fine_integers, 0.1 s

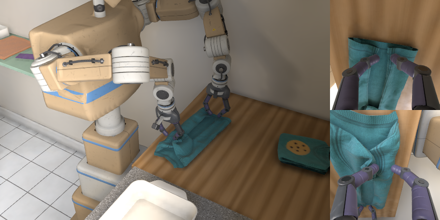R 310 -56 945, 1 21 -98, -99 16 2, 22, tips 0 -20 146, 0 19 147. L 414 158 932, -4 6 -100, 100 -2 -4, 20, tips 0 19 146, 0 -18 147. Base. Camera 679 -906 1720, -34 74 -58, 91 42 0
30974,-5552,94455,-19343,22798,2266,2228,0,-1981,14583,0,1906,14651,41402,15795,93221,-21934,-21498,-243,2001,0,1852,14604,0,-1809,14685,0,0,0

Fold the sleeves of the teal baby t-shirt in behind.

29865,-5490,94438,-19605,23358,3452,2247,0,-2019,14569,0,1887,14656,40640,15868,93294,-21816,-20584,768,1998,0,1898,14648,0,-1794,14689,26,-2,0
